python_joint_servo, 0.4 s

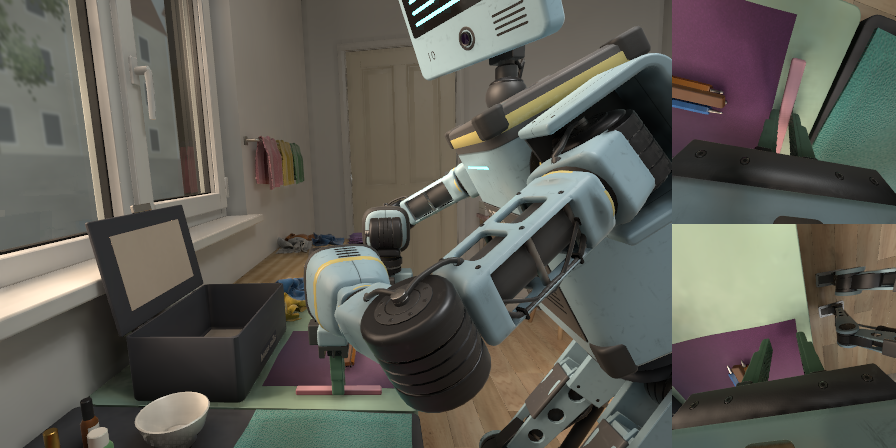R joints 85 33 -85 126 61 -95 0, 341 -101 32, 0 0 -100, -100 -1 0, 35. L joints 82 36 -76 111 62 -93 73, 429 144 19, 0 0 -100, -4 100 0, 16. Torso joints 408. Base. Camera 332 792 389, 13 -98 -14, -99 -13 -5
right.servo_j([1.480, 0.578, -1.479, 2.197, 1.070, -1.661, -0.003])
right.gripper.move(0.035)
left.servo_j([1.431, 0.630, -1.320, 1.937, 1.084, -1.627, 1.273])
left.gripper.move(0.016)
torso.move(0.408)
base.move(0.000, 0.000, 0.000)

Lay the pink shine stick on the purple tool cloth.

left.servo_j([1.446, 0.629, -1.311, 1.951, 1.102, -1.646, 1.266])
left.gripper.move(0.000)
